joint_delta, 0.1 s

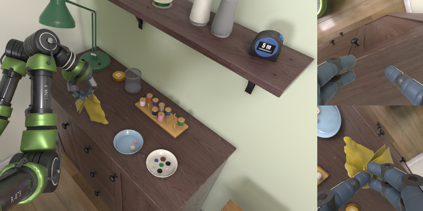R joints -58 34 94 -47 -111 -115, 446 215 219, 10 6 -99, -87 48 -6, 0, tips 0 -8 145, 12 5 147, -12 4 147. L joints 39 -5 127 -16 -82 -152, 376 487 102, 10 1 -100, 37 93 5, 39, tips 0 29 145, 12 -27 147, -12 -27 147. Torso joints 606. Camera 229 -405 823, 48 51 -72, 78 -62 8

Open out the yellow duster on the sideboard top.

R489506458522492533500t500510495i500492496m500493497 L500500500500500500501t500501500i500500500m500500500
